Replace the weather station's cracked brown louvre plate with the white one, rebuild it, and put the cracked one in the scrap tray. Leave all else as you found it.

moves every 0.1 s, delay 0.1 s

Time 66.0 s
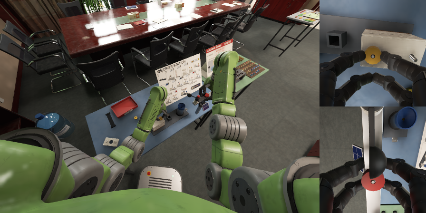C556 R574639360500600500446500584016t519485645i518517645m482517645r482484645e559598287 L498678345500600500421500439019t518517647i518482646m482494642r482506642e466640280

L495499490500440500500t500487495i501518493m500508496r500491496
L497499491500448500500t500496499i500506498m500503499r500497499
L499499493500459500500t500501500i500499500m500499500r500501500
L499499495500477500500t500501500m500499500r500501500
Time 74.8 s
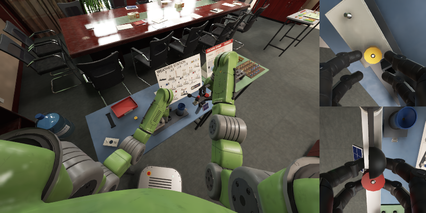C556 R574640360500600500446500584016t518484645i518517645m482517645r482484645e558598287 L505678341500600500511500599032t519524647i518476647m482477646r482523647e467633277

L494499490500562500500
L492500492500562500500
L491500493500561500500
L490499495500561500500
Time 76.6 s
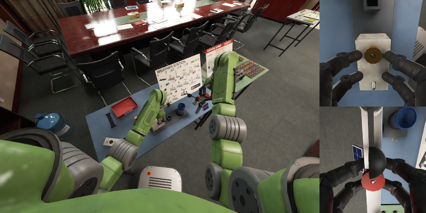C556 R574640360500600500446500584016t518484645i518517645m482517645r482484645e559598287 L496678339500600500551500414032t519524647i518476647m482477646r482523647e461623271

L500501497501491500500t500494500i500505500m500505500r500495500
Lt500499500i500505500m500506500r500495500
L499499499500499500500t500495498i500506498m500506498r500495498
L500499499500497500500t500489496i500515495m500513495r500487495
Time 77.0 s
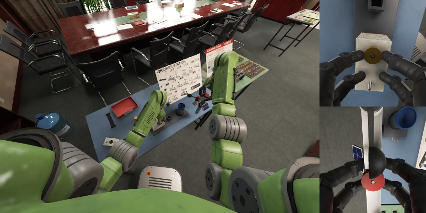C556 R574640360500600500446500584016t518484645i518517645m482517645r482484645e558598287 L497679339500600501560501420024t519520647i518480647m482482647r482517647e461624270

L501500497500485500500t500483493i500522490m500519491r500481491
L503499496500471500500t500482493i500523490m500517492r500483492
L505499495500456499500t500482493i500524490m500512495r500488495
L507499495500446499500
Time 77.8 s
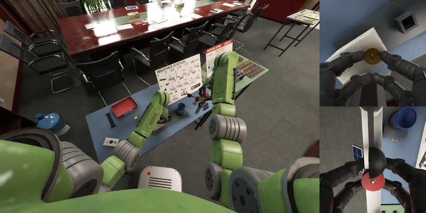C556 R574640360500600500446500584016t518484645i518517645m482517645r482484645e559598287 L501679337500600500599500511019t518517647i518482646m482494643r482506643e463629271

L507499504500439500500
Rt501538475i499447453m499448457r499551458 L506499506500440500500
L504499507500440500500
L502498508501440500500
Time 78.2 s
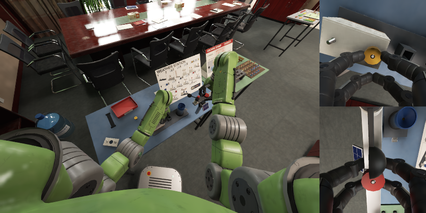C556 R574640360500600500446500584016t518485645i518517645m482517645r482484645e558598287 L504679339500600500555500583019t518517647i518482646m482494643r482506643e466632274

L500499508501439500500
L498499508500439500500
L496498508500439499500
L494498507500440499500
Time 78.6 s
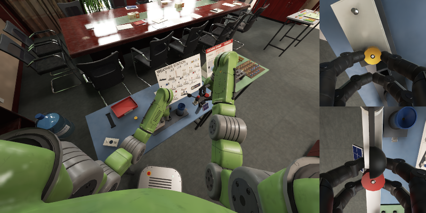C556 R574640360500600500446500584016t519485645i518517645m482517645r482484645e558598287 L505679343500600500471500596019t518517647i518482646m482494643r482506643e467634278

L492499505500440500500
L491499504500440500500
L491499502500440500500
L490499500500439500500
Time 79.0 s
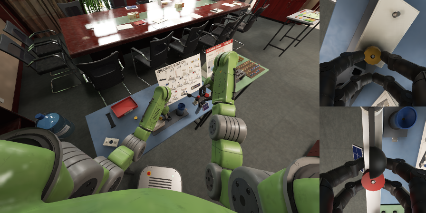C556 R574640360500600500446500584016t519485645i518517645m482517645r482484645e558598287 L502678346500600500408500540019t518517647i518482646m482494643r482506643e467637280

L490499498500439500500
L490499496500440500500
L491499494500440500500
L492499493500440500500e496503496
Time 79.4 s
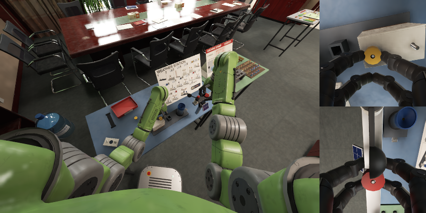C556 R574640360500600500446500584016t519485645i518517645m482517645r482484645e559598287 L498678346500600500411500455019t518517647i518482646m482494643r482506643e466640280

L494499491500440500500
L496499490500441500500
L498500491500449500500
L499498493500461500500
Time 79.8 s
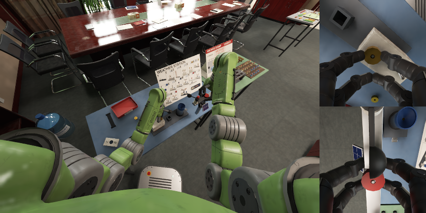C556 R574640360500600500446500584016t519485645i518517645m482517645r482484645e559599287 L496679343500600500477500403019t518517647i518482646m482494643r482506643e464643277

L499490496500478500500
L497484499500494500500
L489485506500507500500
L479492513500517500500
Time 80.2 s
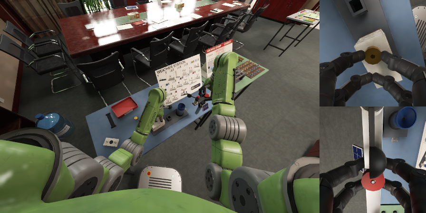C556 R574640360500600500446500584016t519485645i518517645m482517645r482484645e558599287 L496677341500600500513500401019t518517647i518482646m482494643r482506643e464641276

L466503514500527500500
L454513511500535500500
L447523504500540500500
L446528498500542500500
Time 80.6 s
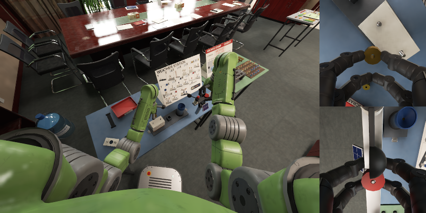C556 R574640360500600500446500584016t519485645i518517645m482517645r482484645e558599287 L485675346500600500485500401019t518517647i518482646m482494643r482506643e460640277

L449535495500543500500
L455541495501543501500
L468543496501539501500
L481541497501532501500
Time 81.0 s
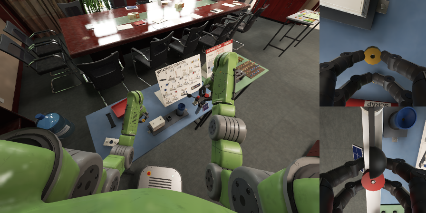C556 R574640360500600500446500584016t519485645i518517645m482517645r482484645e559599287 L462691346501600500425500433019t518517647i518482646m482494643r482506643e453644271

L492530499501520500500
L497518499501509500500t500487495i499519493m500508496r500492496
L500507499t500496499i500507498m500503499r500497499
Lt500501500i500499500m500499500r500501500
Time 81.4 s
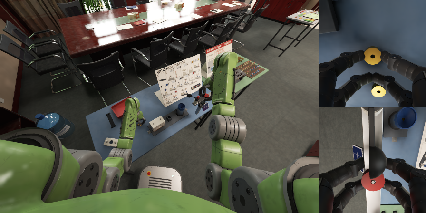C556 R574640360500600500446500584016t519485645i518517645m482517645r482484645e559599287 L457704346501600500408501460020t518517647i518482646m482494643r482506643e452647268

Lt500501500i500499500m500499500r500501500
L500499499500500500500t500501500i500499500m500498500r500502500
Lt500502500i500498500m500498500r500502500
Lt500505500i500495500m500492501r500508501
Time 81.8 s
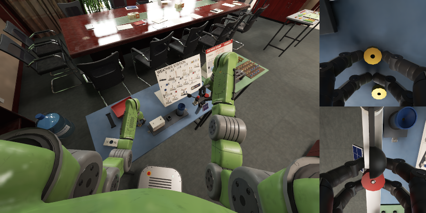C556 R574640360500600500446500584016t519485645i518517645m482517645r482484645e559599287 L457705346500600500408500461025t518520647i518479647m482492643r482508643e452647268

Lt500505499m500488502r500512502
Lt500502500i500498500m500488503r500512503
Li500501499
Lt500499500m500495502r500505502
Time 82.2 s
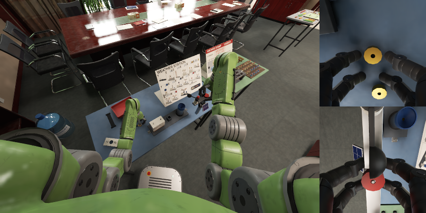C556 R574640360500600500446500584016t519485645i518517645m482517645r482484645e559599287 L457705346500600500408500461033t518524647i518475647m482480646r482519645e452647268

Li500501500
Lm500498500
Lr500501500
hold
L500497498500501500500t500502500i500498500m500498500r500503500
L501486497500505500500t500504500i500497500m500496500r500504500
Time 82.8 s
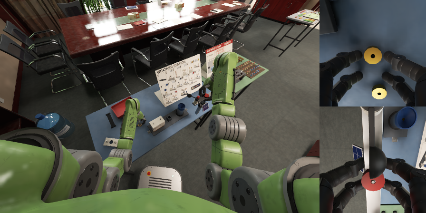C556 R574640360500600500446500584016t519485645i518517645m482517645r482484645e559599287 L457705346500600500408500461031t518523647i518476647m482477646r482523647e452647268

L503472496500511500500t500502500i500498500m500498500r500502500
L507456492500524500500t500506500i500493500m500493500r500506500
L513446487500536501500t500511500i500489500m500489500r500511500
L522442485500542500500t500516500i500484500m500484500r500516500
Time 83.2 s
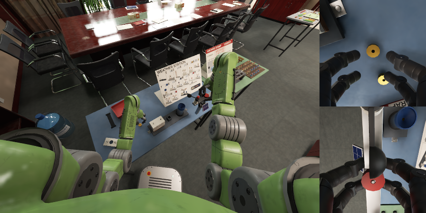C556 R574640360500600500446500584016t519485645i518517645m482517645r482484645e559599287 L459691343500600501401500485042t518529647i518471647m482471647r482528647e452645267

L530446486499543500500t500513500i500487500m500487500r500514500
L539459489499542500500
L547475492499540500500m500496500
L553491495499539500500
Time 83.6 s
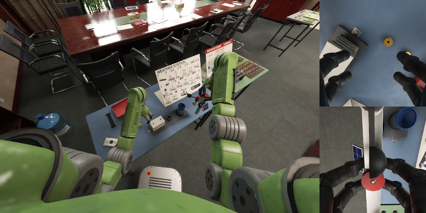C556 R574640360500600500446500584016t519485645i518517645m482517645r482484645e559599287 L473672339500600501410499544070t518544647i518457647m482457647r482543647e454636267

L554502497499538500500
L542509497499531500500
L527510497500521499500
L512506498500510499500
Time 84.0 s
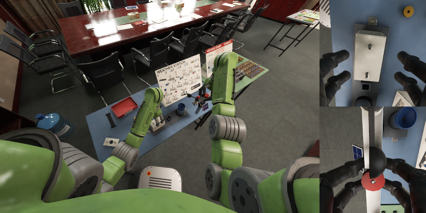C556 R574640360500600500446500584016t519485645i518517645m482517645r482484645e558599287 L492673337499600500441500581071t518544647i518457647m482456647r482544647e460633270

L503501499501503499500
hold
hold
hold
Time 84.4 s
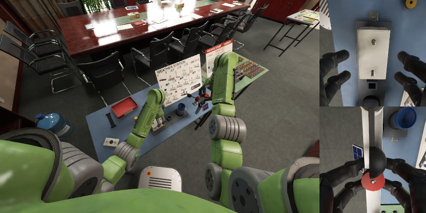C556 R574640360500600500446500584016t519485645i518517645m482517645r482484645e559599287 L494674337500600500446500584071t518544647i518457647m482456647r482544647e461634271

hold
L499509500
L498519500
L498522499
L499517499500500499500
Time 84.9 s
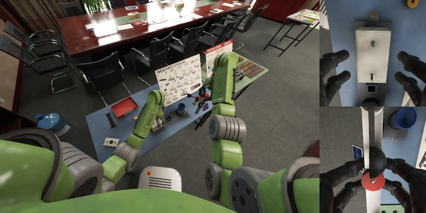C556 R574640360500600500446500584016t519485645i518517645m482517645r482484645e558599287 L494678338500600500446500584071t518544647i518457647m482456647r482544647e461636270

L499510499
L500503499
hold
Lt500498500i500503500m500503500r500498500
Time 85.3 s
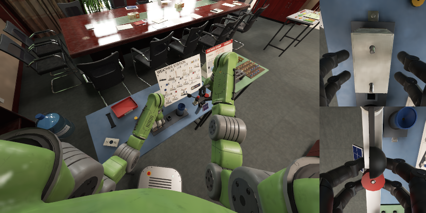C556 R574640360500600500446500584016t519485645i518517645m482517645r482484645e559599287 L494684338500600500446500584071t518544647i518457647m482456647r482544647e461638270

Lt500492500i500508500m500508500r500492500
Lt500488500i500512500m500512500r500488500
Lt500489500i500511500m500511500r500488500
Lt500496499i500507499m500507499r500494499
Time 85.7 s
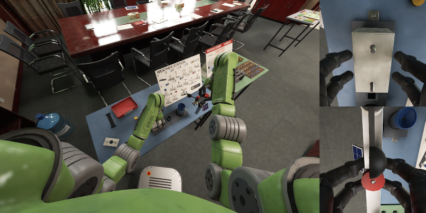C556 R574640360500600500446500584016t519485645i518517645m482517645r482484645e558599287 L494683338500600500446500584057t518537647i518463647m482463647r482538647e461638270

Lt500491498i500515497m500514497r500486497
Lt500484496i500524493m500523494r500478494
Lt500483496i500524493m500524494r500476494
Lm500523494
Li500523494
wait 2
L499490499
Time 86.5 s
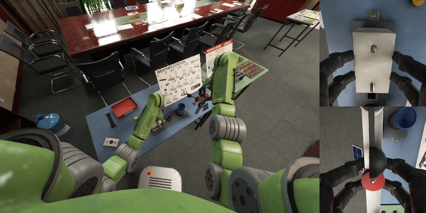C556 R574640360500600500446500584016t519485645i518517645m482517645r482484645e559599287 L494683338500600500446500584051t518534647i518467646m482467646r482534647e461638270

L498480499
L496477502
L493481508
L485488520
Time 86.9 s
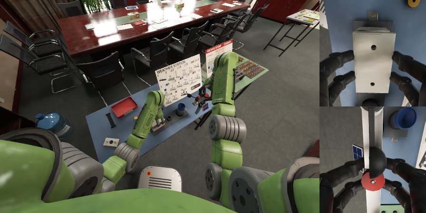C556 R574640360500600500446500584016t519485645i518517645m482517645r482484645e558599287 L494678338501600500446500584051t518534646i518467646m482467646r482534647e461636271

L477497531
L472514538
L471531539
L474545533
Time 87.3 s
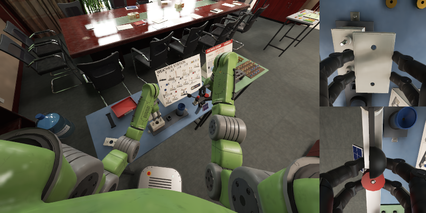C556 R574640360500600500446500584016t519485645i518517645m482517645r482484645e558599287 L485677350501600499446501584051t518534646i518467646m482467646r482534647e461633279

L479552525
L487550514
L494542506
L498528501
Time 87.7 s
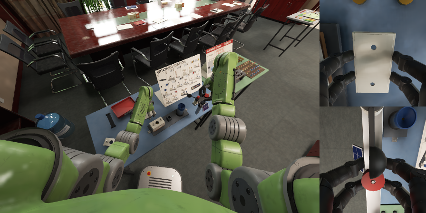C556 R574640360500600500446500584016t519485645i518517645m482517645r482484645e559599286 L477697361500600498446502584051t518534646i518467646m482467646r482534647e459637286

L500516499t500488497i500518496m500517496r500482496
L500507498t500496499i500506499m500506499r500494499
Lt500501500i500499500m500499500r500501500
Lt500501500i500499500m500499500
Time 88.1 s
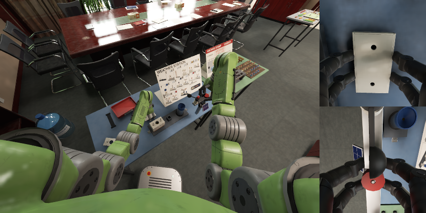C556 R574640360500600500446500584016t519485645i518517645m482517645r482484645e558599287 L476705362500600500446501584052t518534646i518466646m482466646r482534646e459638287

Lt500502500i500499500m500499500r500502500
Lt500502500i500498500m500498500r500502500
Lt500504500i500495500m500496500r500505500
Li500494500m500496500r500505500
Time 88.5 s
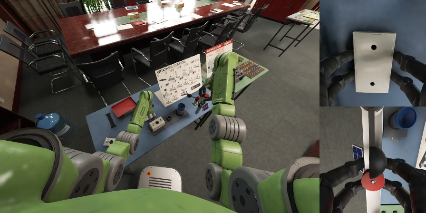C556 R574640360500600500446500584016t519485645i518517645m482517645r482484645e559599287 L476705362500600500446500584057t518537646i518464646m482464646r482536646e459639286

Li500494500r500505500
Li500495500r500504500
Rt499538474r501551457 Lm500498500
Lr500503501
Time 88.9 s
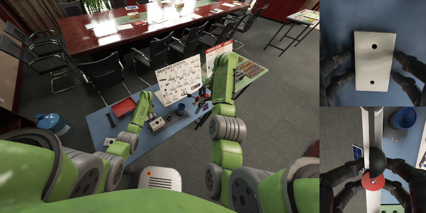C556 R574640360500600500446500584016t519485645i518517645m482517645r482484645e559599287 L476705362500600500446500584065t518540646i518459646m482461646r482540646e459639286

Li500499501r500502501
hold
Li500502500
L499498499t500503500i500498500m500497500r500505500
L500486499t500504500i500497500r500506500
L501469498i500498500m500497500r500504500
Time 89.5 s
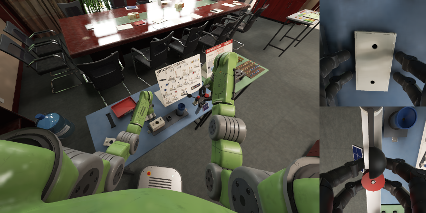C556 R574640360500600500446500584016t518485645i518517645m482517645r482484645e559599287 L476705362500600500446500584067t518541646i518458647m482459646r482542647e459639286

L504453493500500501500r500499500
L509444486
L516444477
L522451469
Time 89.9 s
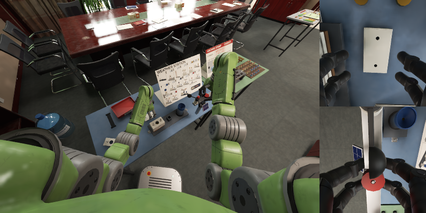C556 R574640360500600500446500584016t518485645i518517645m482517645r482484645e559598286 L478688359500600501446499584072t518544646i518456647m482456646r482545647e460636284

L526467463
L527483462
L524502464
L520516470
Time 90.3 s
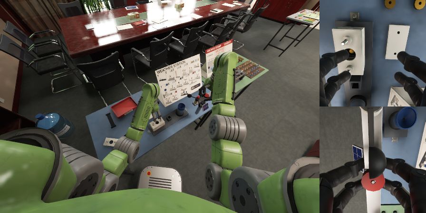C556 R574640360500600500446500584016t518485645i518517645m482517645r482484645e558599287 L488673346499600501446499584072t518544646i518456647m482456646r482544647e461634276

L511526481
L504530492
L500533498
L499536499500500499500
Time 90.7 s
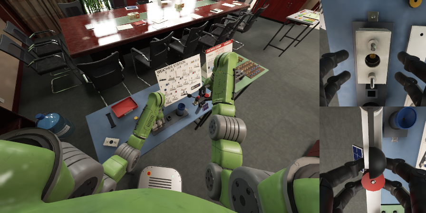C556 R574640360500600500446500584016t518485645i518517645m482517645r482484645e558599287 L494681338499600500446499584072t518544646i518456647m482456646r482544647e461639270

L499533499
L499525499t500497500i500503500m500503500r500498500
L499514499t500491500i500508500m500509500r500492500
Lt500488500i500512500m500512500r500488500
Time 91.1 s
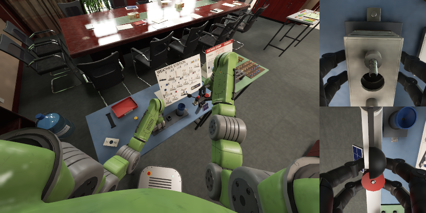C556 R574640360500600500446500584016t518485645i518517645m482517645r482484645e558599287 L494696337499600499446500584071t518543646i518456647m482457646r482544647e460643269

Lt500489500i500511500m500511500r500488500
Lt500496499i500506499r500494499
Lt500491498i500514497m500514497r500488497
Lt500485496i500523494m500523494r500479494
Lt500484496i500523494m500524494r500478494
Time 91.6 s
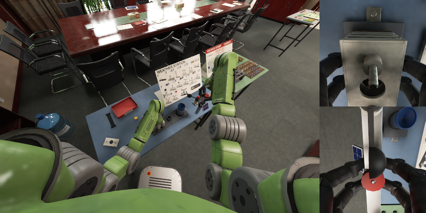C556 R574640360500600500446500584016t518485645i518517645m482517645r482484645e558599287 L494698338500600500446500584054t518534647i518465647m482465647r482535647e460644269

Lm500523494
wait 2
L499494498
L499488498
L500482499
L500479499
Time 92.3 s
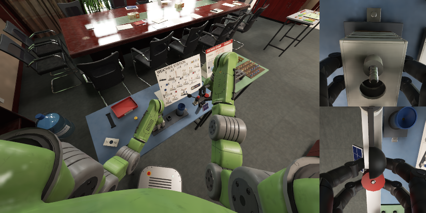C556 R574640360500600500446500584016t518485645i518517645m482517645r482484645e558599287 L494696337500600500446500584051t518533646i518466646m482466646r482534646e460643268

L499477499
L499476499
L499475499
L500476499
